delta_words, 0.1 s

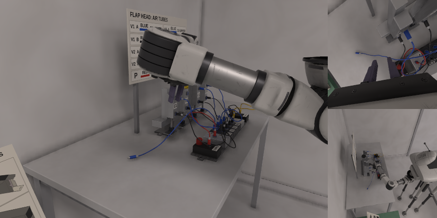R 44 222 894, -17 96 21, 77 0 64, 28. Base. Camera 1300, 0 28 96, 100 -1 0

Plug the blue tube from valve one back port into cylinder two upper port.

R left 18 down 10 near 7 tipaway 2 ccw 9 tipleft 2 B500500500
